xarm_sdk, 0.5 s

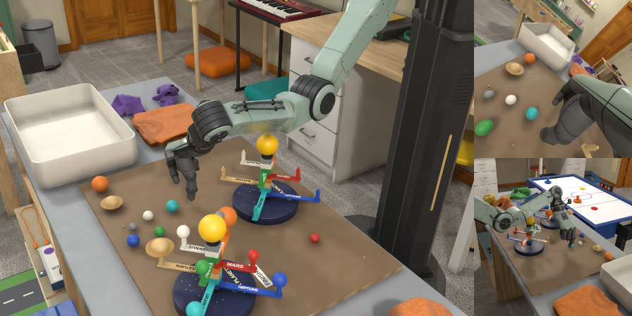R 670 262 836, 0 0 -100, 39 -92 0, 38, tips 19 17 149, 20 96 150, 8 52 89, -13 49 79. Base. Camera 691 1274 1543, -13 -84 -53, -99 16 0
arm.set_servo_cartesian([669.6, 262.1, 836.3, 180.0, -0.2, 23.1])
arm.set_gripper_position(283)
arm.move_thumb(19.4, 16.6, 149.1)
arm.move_index(19.7, 96.0, 150.1)
arm.move_middle(8.1, 52.1, 89.4)
arm.move_ring(-13.3, 48.8, 79.4)
base.move(0.0, 0.0, 0.0)

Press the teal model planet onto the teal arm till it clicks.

arm.set_servo_cartesian([688.5, 270.5, 816.5, 180.0, -0.1, 23.1])
arm.set_gripper_position(236)
arm.move_thumb(19.3, 20.6, 149.1)
arm.move_index(19.7, 91.0, 150.1)
arm.move_middle(8.1, 52.1, 89.5)
arm.move_ring(-13.3, 48.9, 78.8)
base.move(0.1, 0.0, 0.0)
